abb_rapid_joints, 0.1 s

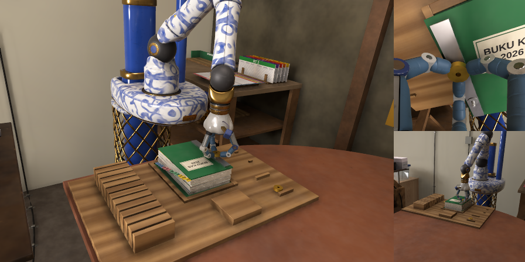R joints -27 41 -32 120 43 31 102, 453 2 89, 0 1 -100, -76 -65 -1, 22, tips 0 -20 132, 15 9 132, -16 9 132. Torso joints 549. Base. Camera 1111 -517 524, -77 51 -39, 53 84 6
MoveAbsJ [-26.9,40.8,-32.0,120.1,43.5,31.0,101.6], vmax, fine, tool0;
g_MoveTo 21.7;
Set_thumb [0.0,-20.4,131.8];
Set_index [15.3,9.0,131.9];
Set_middle [-16.1,8.6,132.1];
Set_torso [549.4];
Set_base [0.0,0.0,0.0];

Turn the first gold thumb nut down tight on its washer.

MoveAbsJ [-33.0,43.4,-39.0,120.3,50.8,33.9,126.8], vmax, fine, tool0;
g_MoveTo 6.8;
Set_thumb [0.0,-15.1,128.9];
Set_index [7.6,4.5,126.3];
Set_middle [-8.2,4.3,127.3];
Set_base [0.1,0.0,0.0];
